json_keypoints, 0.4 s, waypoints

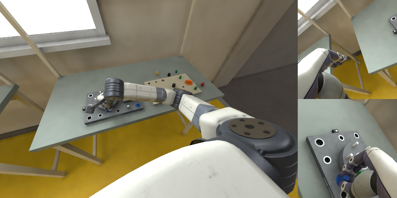R 500 7 80, 0 0 -100, 91 42 0, 3, tips 15 38 124, 24 58 125, 6 55 124, -10 43 56, -22 41 51. L 373 399 325, 0 0 -100, -100 0 0, 96, tips 15 12 123, 21 -106 124, 4 -106 125, -13 -107 122, -28 -104 102. Base. Head -28 50. Camera 118 -36 542, 56 -30 -77, -47 -88 0
{"right": {"points": [500.4, 7.3, 199.9, 489.6, 2.3, 79.9, 510.8, 12.1, 79.8], "thumb": [15.1, 37.9, 123.7], "index": [23.8, 57.5, 125.0], "middle": [5.6, 54.9, 124.2], "ring": [-10.1, 43.3, 55.8], "little": [-21.7, 41.4, 51.1]}, "left": {"points": [373.0, 398.6, 444.7, 314.9, 399.0, 324.8, 430.9, 398.8, 324.6], "thumb": [15.0, 12.0, 123.1], "index": [21.1, -105.6, 124.2], "middle": [4.0, -106.2, 125.3], "ring": [-12.6, -106.9, 121.5], "little": [-28.2, -104.4, 102.2]}, "base": [0.0, 0.0, 0.000], "head": [-0.493, 0.875]}

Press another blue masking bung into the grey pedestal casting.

{"right": {"points": [530.3, 101.4, 196.3, 521.7, 97.4, 76.3, 539.9, 105.8, 76.3], "thumb": [16.2, 49.9, 119.6], "index": [22.3, 50.5, 122.4], "middle": [5.6, 51.6, 122.6], "ring": [-10.2, 43.6, 55.6], "little": [-21.0, 40.5, 51.9]}, "left": {"points": [372.9, 399.0, 444.6, 314.8, 399.1, 324.6, 430.8, 398.9, 324.6]}, "base": [0.1, 0.2, 0.000], "head": [-0.492, 0.875]}
